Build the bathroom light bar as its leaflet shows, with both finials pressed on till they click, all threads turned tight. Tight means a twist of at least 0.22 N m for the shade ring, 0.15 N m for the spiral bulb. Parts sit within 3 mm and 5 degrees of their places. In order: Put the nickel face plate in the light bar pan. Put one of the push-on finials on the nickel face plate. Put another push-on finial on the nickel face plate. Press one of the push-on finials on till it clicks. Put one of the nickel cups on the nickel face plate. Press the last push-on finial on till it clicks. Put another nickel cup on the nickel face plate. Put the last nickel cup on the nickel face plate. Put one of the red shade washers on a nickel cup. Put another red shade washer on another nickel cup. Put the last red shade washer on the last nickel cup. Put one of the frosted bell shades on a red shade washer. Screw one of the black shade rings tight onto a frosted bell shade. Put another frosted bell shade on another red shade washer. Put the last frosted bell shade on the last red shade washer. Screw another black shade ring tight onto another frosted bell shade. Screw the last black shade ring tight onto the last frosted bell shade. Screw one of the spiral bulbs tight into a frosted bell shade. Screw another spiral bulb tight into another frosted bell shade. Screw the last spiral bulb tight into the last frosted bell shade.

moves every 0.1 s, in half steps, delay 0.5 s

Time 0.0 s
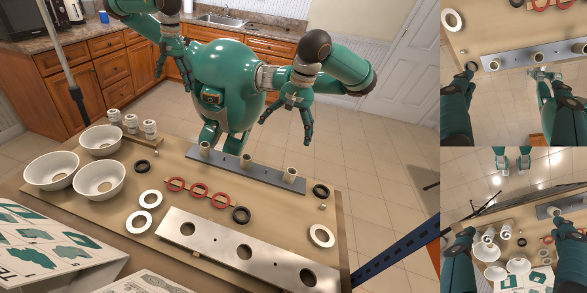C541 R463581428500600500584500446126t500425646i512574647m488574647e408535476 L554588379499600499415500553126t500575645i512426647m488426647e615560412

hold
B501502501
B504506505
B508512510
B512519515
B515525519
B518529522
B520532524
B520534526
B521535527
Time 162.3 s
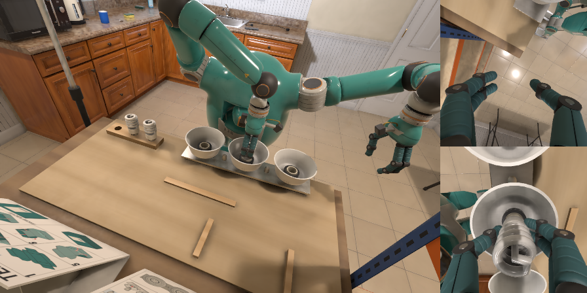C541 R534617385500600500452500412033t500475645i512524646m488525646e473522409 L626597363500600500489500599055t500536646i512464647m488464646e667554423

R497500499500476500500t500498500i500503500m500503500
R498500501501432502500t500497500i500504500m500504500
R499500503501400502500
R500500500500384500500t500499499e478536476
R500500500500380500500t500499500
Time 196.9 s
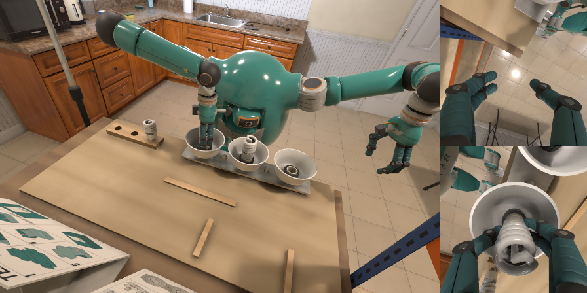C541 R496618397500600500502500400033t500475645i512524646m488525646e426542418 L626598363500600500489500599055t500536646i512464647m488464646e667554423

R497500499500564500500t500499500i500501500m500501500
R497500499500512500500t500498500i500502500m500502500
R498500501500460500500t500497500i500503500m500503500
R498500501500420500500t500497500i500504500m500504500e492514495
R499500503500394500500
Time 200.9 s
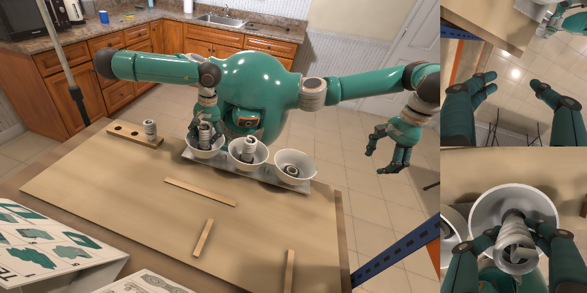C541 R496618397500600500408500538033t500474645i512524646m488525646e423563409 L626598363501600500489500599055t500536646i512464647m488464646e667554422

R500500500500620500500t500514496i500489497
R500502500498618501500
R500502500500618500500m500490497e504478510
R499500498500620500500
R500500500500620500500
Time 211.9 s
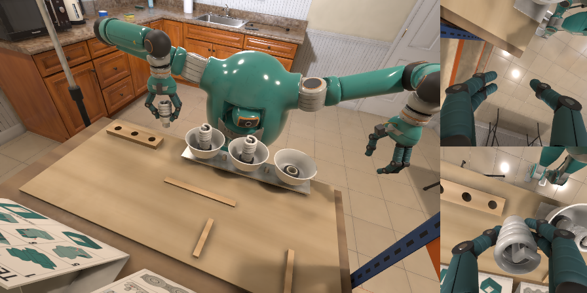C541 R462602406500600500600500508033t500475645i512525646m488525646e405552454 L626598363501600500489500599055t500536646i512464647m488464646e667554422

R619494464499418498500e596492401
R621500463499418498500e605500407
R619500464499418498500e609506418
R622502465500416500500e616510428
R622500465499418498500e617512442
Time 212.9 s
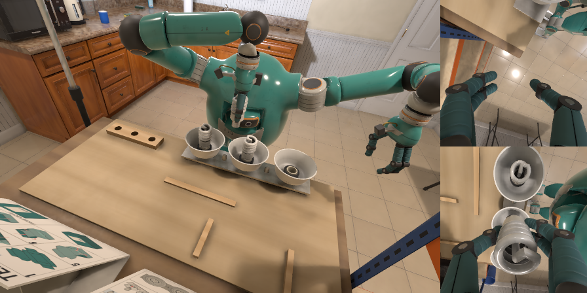C541 R523585388499600500503500600033t500475645i512525646m488525646e452540401 L626598363501600500489500599055t500536646i512464647m488464646e667555422

R602550467499430498500
R572564476499448498500
R538574486497472499500
R514564492496488498500
R503548498
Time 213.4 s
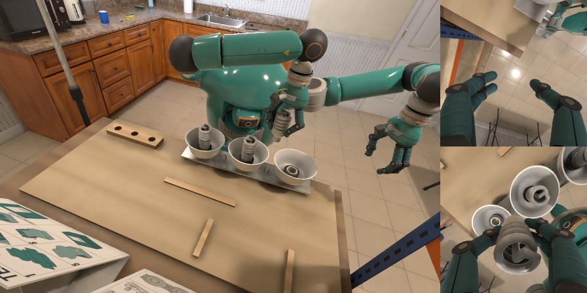C541 R556590379500600501433499574033t500475645i512525646m488525646e484547391 L626598363501600500489500599055t500536646i512464647m488464646e667555422

R500526500
hold
hold
hold
hold
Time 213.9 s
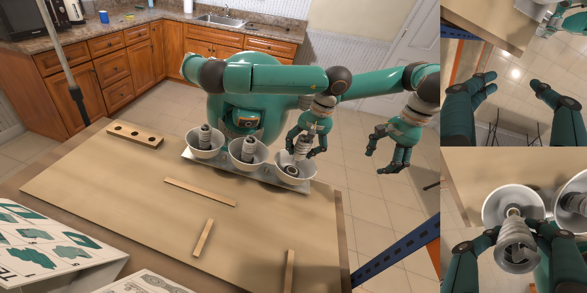C541 R572607373500600500409500541033t500475645i512525646m488525646e501558390 L626598363501600500489500599055t500536646i512464647m488464646e667555422

Rt500518494m500484495
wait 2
R499512498e502500499
R498522497e498508497
R498524497e500512496
R499522498e498510497
R500520500e501508497
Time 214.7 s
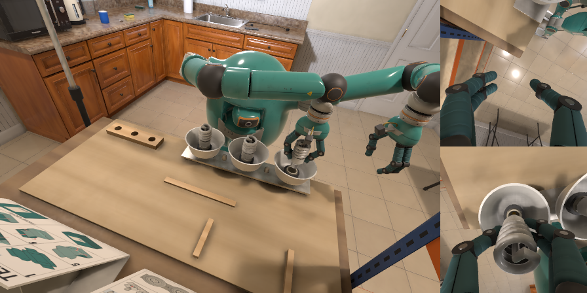C541 R572610373500600500409500542033t500475645i512525646m488525646e500560389 L626598363501600500489500599055t500536646i512464647m488464646e667555422

R500518500e499506498
R500510500e499506498
Re499506498
hold
hold
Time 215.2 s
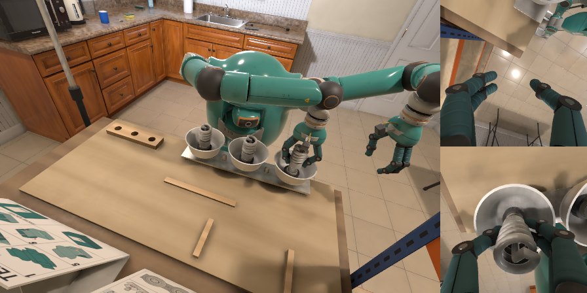C541 R572616373500600500409500542033t500475645i512525646m488524646e499562388 L626598363501600500489500599055t500536646i512464647m488464646e667555422

R500504500500526500500
R499504498500554500500e503494501
R499504498500582500500
R499504498500604500500e499488503
R499504498500616500500
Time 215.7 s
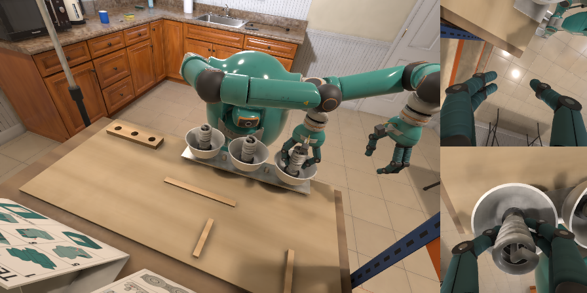C541 R572617373500600500409500542033t500475645i512525646m488524646e499563388 L626598363501600500489500599055t500536646i512464647m488464646e667555422

R497504499500618500500e498484504
R497504499500618500500
R497504499500620500500e499480506
R498504501500620500500
R498504501500620500500e500482504
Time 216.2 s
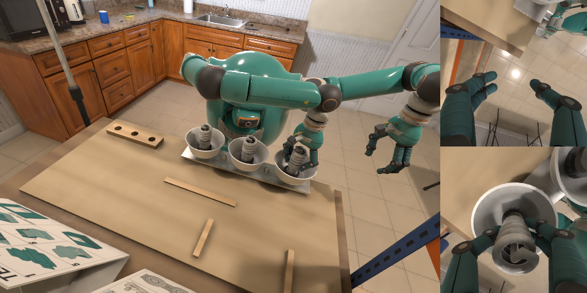C541 R572617373500600500455500589033t500474645i512525646m488524646e500561388 L626597363501600500489500599055t500536646i512464647m488464646e667555422

R498504501500618500500
R498504501501620502500e505476511
R498504501501618502500
R498502501500620500500
R498502501500618500500e505474511
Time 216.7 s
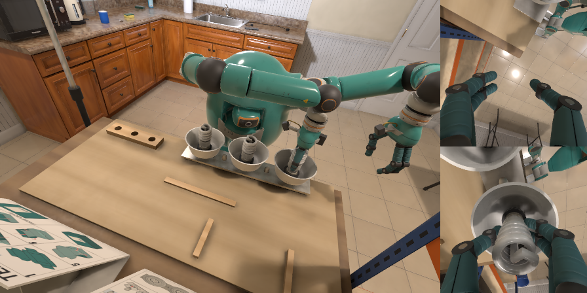C541 R572617373500600500559500581033t500474645i512525646m488524646e499557390 L626598363501600500489500599055t500536646i512464647m488464646e667555422

R499502503500620500500
R501502502499618503500e512474516
R500502500501616502500
R500502500500618500500e513472518
R500502500500618500500
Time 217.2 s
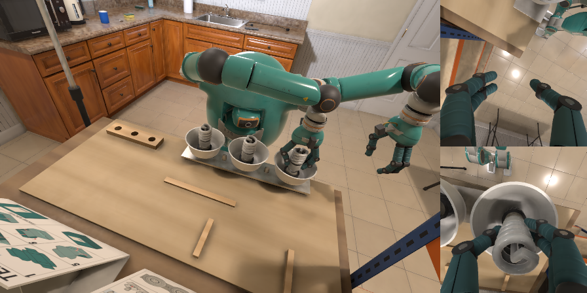C541 R572617373501600500599499484033t500475645i512525646m488524646e500551392 L626598363500600500489500599055t500536646i512464647m488464646e667555422

R500502500500618500500e515472521
R502502499500616500500
R502502499500616500500
R501502497500614500500
R501502497500612500500e510492508
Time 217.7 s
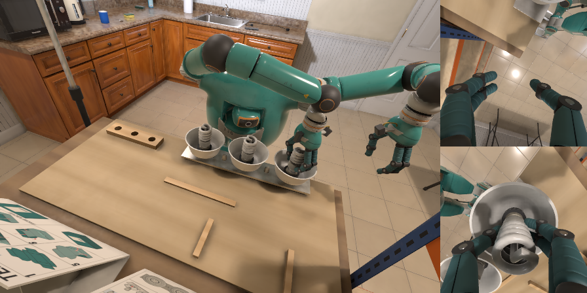C541 R572617373500600500530500405033t500474645i512525646m488524646e502544396 L626597363501600500489500599055t500536646i512464647m488464646e667555422

R501502497500608500500t500517495i500487496m500487496e503500501
R501502497500594500500t500507499i500495499m500495499e499506494
R501502497500570500500t500499500i500501500m500501500
R501502497500522500500t500498500i500502500m500502500
R500502500500470500500t500497500i500503500m500503500
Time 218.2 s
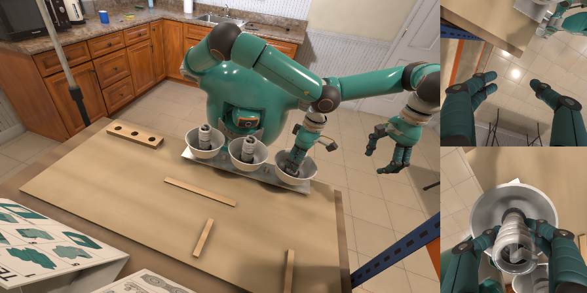C541 R572617373500600500430501429033t500474645i512524646m488524646e506538401 L626597363501600500489500599055t500536646i512464647m488464646e667555422

R501500502500426500500t500497500i500504500m500503500
R498500501500398500500i500503500
R498500501500384500500i500502500m500502500e487526480
R500500500500380500500t500499500i500502500m500502500
R501500502500380500500
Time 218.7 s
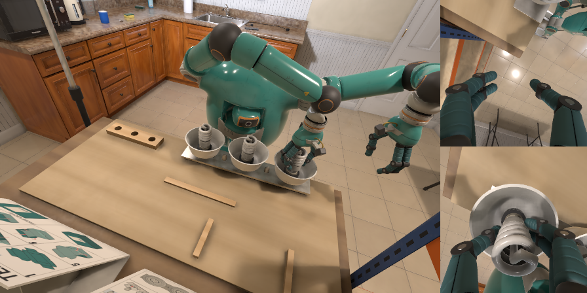C541 R572618373500600500403500475038t500471645i512526646m488526646e506538401 L626598363501600500489500599055t500536646i512464647m488464646e667554422

R498500501500382500500t500499500e491524485
R497500499500380500500m500501500
R498500501500382500500e492524486
R500500500500382500500
R500500500500382500500e495524489
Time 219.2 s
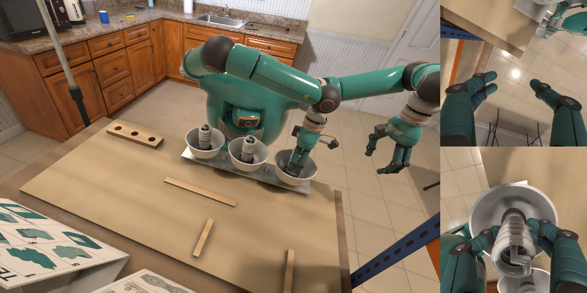C541 R572618373500600500467500406044t500469645i512530646m488529646e503544396 L626598363501600500489500599055t500536646i512464647m488464646e667555422

R499502498500382500500
R499500498500380500500e499518491
R500500500501382502500
R502500499500380500500e501516494
R502500499500382500500
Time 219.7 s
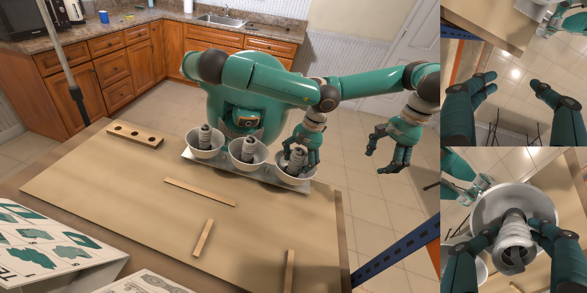C541 R572617373500600500570500429045t500468645i512531646m488530646e500551392 L626598363501600500489500599055t500536646i512464647m488464646e667554423

R499500498500382500500
R500500500500380500500e501518494
R502500499500380500500
R502500499500380500500e502504499
R502502499500382500500
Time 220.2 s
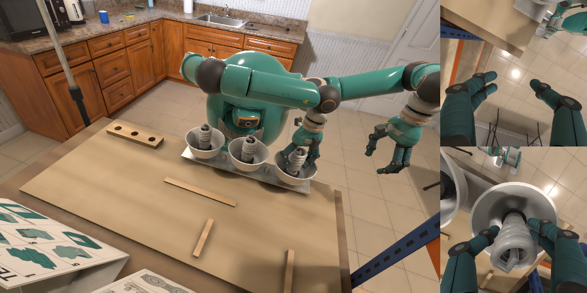C541 R572618373500600500591500541045t500468645i512531646m488530646e499558389 L626598363501600500489500599055t500536646i512464647m488464646e667555422

R500500500500382500500e502504499
R501498502500380500500t500502500i500498500m500498500
R501500502500380500500t500505500i500496500m500496500
R503502501500382500500e502518496
R502500499500400500500t500505500i500496500m500496500
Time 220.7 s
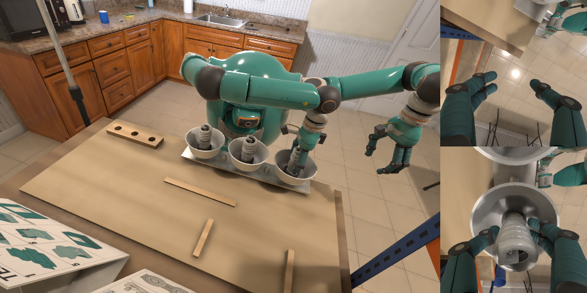C541 R572618373500600500513500599045t500468645i512531646m488530646e499561388 L626598363501600500489500599055t500536646i512464647m488464646e667554422

R500500500500426500500t500502499i500499500m500500501
R500500500500456500500t500509498i500494499m500494499e500500500
Rt500516495i500488497m500488497
Rt500520493i500485496m500485495
Rt500518493
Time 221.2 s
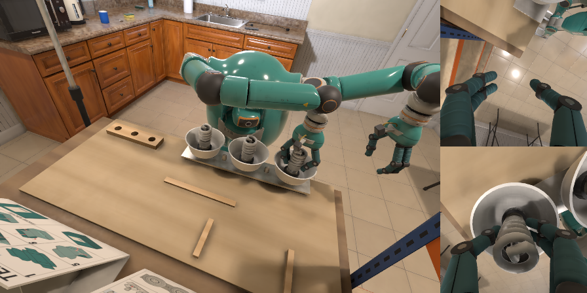C541 R572618373500600500418500558038t500472645i512527646m488527646e500565388 L626598363501600500489500599055t500536646i512464647m488464646e667554422

R498500501500502500500t500519493i500486496m500485496
R498498501500520500500
R498498501500544500500t500518494
R498500501500576500500
R498500501500604500500m500486496e499486503
R498500501500616500500t500517494i500487496
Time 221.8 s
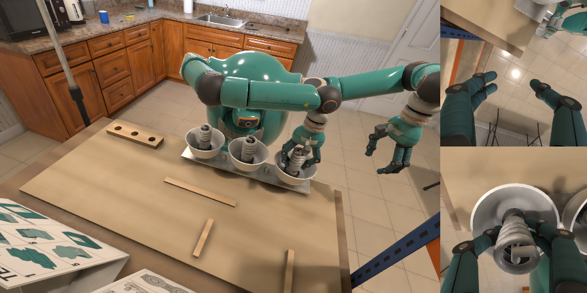C541 R572618373500600500406500534033t500475645i512525646m488525646e500565387 L626598363501600500489500599055t500536646i512464647m488464646e667555422

R498500501500620500500i500488497
R498500501500620500500m500487497e499486503
R498500501500618500500
R498500501500618500500e500482504
R501500502500618500500
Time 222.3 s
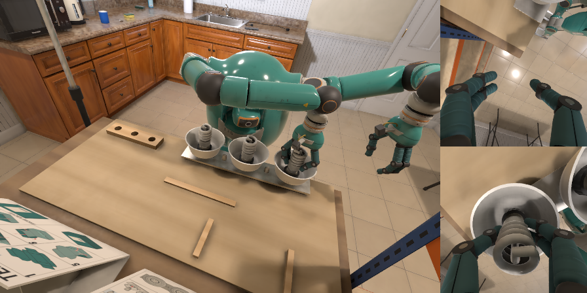C541 R572618373500600500436500577033t500475645i512525646m488525646e499564388 L626598363501600500489500599055t500536646i512464647m488464646e667555422

R501500502500620500500t500516495e500478507
R500500500500620500500i500489497
R500500500500620500500m500488496e501478506
R500500500500620500500t500515495
R500500500498620501500e505474511
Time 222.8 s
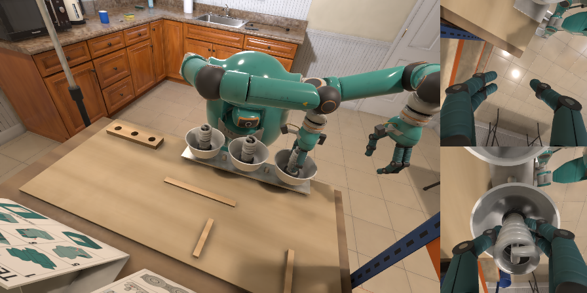C541 R572618373500600500551500586033t500475645i512525646m488525646e499559389 L626597363500600500489500599055t500536646i512464647m488464646e667554423

R500500500500620500500
R500500500500618500500
R500500500500618500500e506478510
R500500500500620500500
R500500500500618500500e509472515
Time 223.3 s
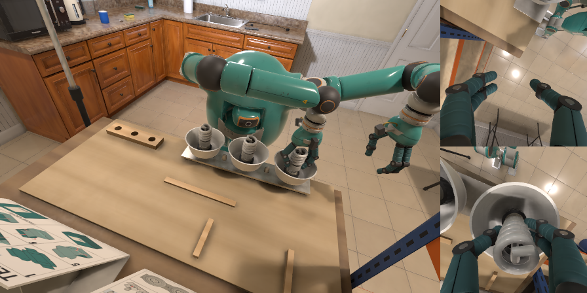C541 R572618373500600500600500503033t500475645i512525646m488525646e499555390 L626598363501600500489500599055t500536646i512464647m488464646e667554422

R499500498500618500500
R499500498498620501500e513472518
R499500498501620502500
R499500498500620500500e515472521
R499500498500620500500
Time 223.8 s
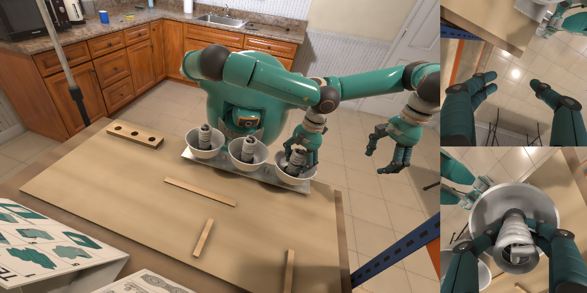C541 R572618373500600500547500412033t500475645i512525646m488525646e501549393 L626597363500600500489500599055t500536646i512464647m488464646e667554423

R499500498498618501500t500514496i500490498m500489497
R499500498500600500500t500506498i500496499m500495499
R499500498500572500500t500499500i500501500m500501500e505496504
R499500498501522502500t500498500i500502500m500502500
R500500500500470500500t500498500i500503500m500503500
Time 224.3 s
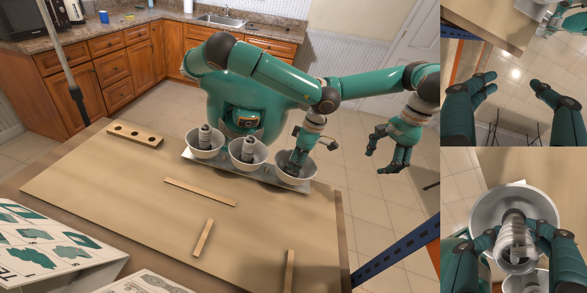C541 R572618373500600500433500426033t500474645i512525646m488525646e505540399 L626598363501600500489500599055t500536646i512464647m488464646e667555422

R499500503500426500500t500497500i500504500m500504500
R499502503500398500500e487520482
R498502501500384500500t500498500
R498500501500382500500e486526481
R498502501500380500500t500499500i500501500
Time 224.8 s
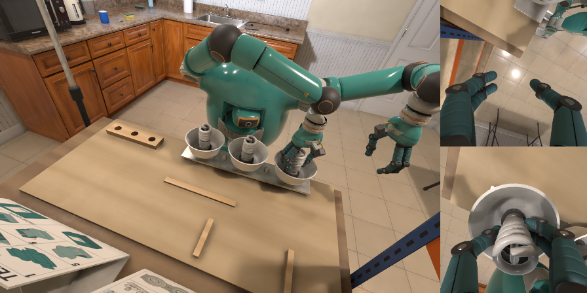C541 R572618373500600500402500478037t500472645i512526646m488526646e506539400 L626598363501600500489500599055t500536646i512464647m488464646e667555422

R500500500500382500500e489524486
R500500500500382500500t500499500
R500500500500382500500i500501500m500501500e494524487
R500500500501382502500
R500500500500382500500e495524489
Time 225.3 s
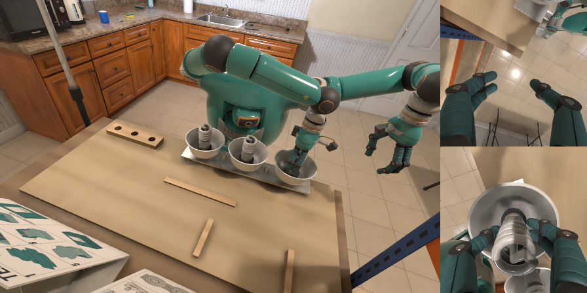C541 R572618373500600500457500410044t500469645i512530646m488530646e502545395 L626598363501600500489500599055t500536646i512464647m488464646e667554422

R500502500500382500500
R499498498500380500500e495518492
R499500498500380500500
R499500498500382500500e499516494
R500498500500380500500
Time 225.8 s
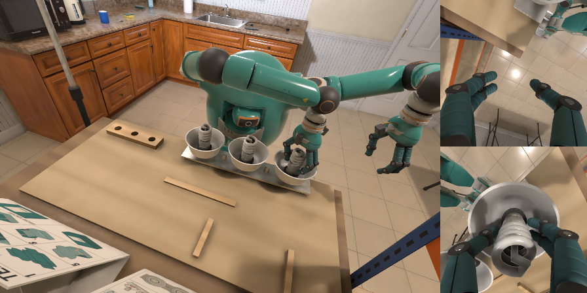C541 R572618373500600500562500422045t500468645i512531646m488531646e500552392 L626597363501600500489500599055t500536646i512464647m488464646e667554423

R502500499500380500500
R502502499500382500500e502514496
R502500499500380500500
R500500500500380500500e505510497
R500502500500382500500e502504499
